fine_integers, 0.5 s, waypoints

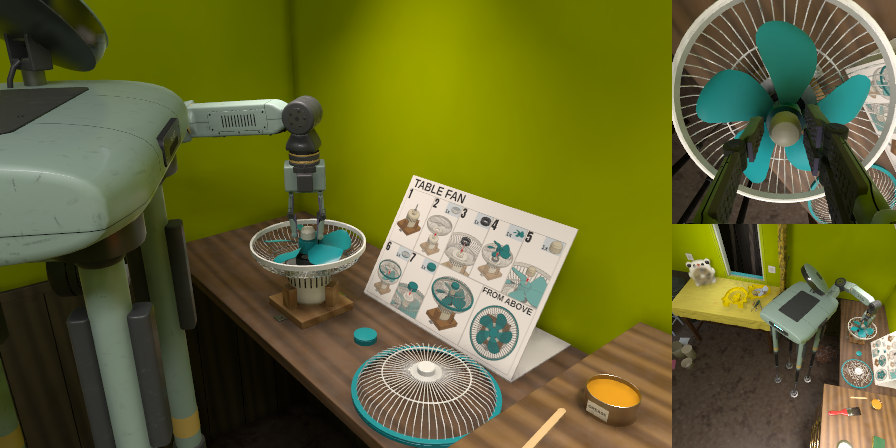R 458 -376 194, 1 0 -100, -8 -100 0, 41. Base. Camera -662 -309 664, 92 -11 -38, -12 -99 -2
45835,-37602,19375,31392,-1184,173,4130,0,0,0

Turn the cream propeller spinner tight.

45847,-37586,19417,28336,13628,99,4133,-2,3,1
